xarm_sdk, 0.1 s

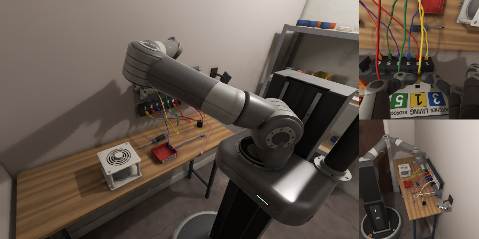R 61 -646 1133, 10 -34 -94, 100 4 9, 7, tips 0 -16 158, 30 119 162, 0 14 162, -30 126 155. Base. Camera 516 160 1562, -52 -66 -55, -81 58 7
arm.set_servo_cartesian([61.2, -646.0, 1133.4, 174.7, 19.7, 90.5])
arm.set_gripper_position(39)
arm.move_thumb(0.0, -16.2, 157.5)
arm.move_index(30.3, 119.4, 161.7)
arm.move_middle(0.0, 14.1, 161.7)
arm.move_ring(-30.3, 126.3, 155.2)
base.move(0.0, 0.0, 0.0)

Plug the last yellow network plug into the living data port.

arm.set_servo_cartesian([61.5, -654.3, 1134.7, 174.2, 19.4, 91.0])
arm.set_gripper_position(0)
arm.move_thumb(0.0, -5.7, 150.8)
arm.move_index(30.3, 122.3, 159.1)
arm.move_middle(0.0, -2.1, 151.5)
arm.move_ring(-30.3, 125.6, 155.6)
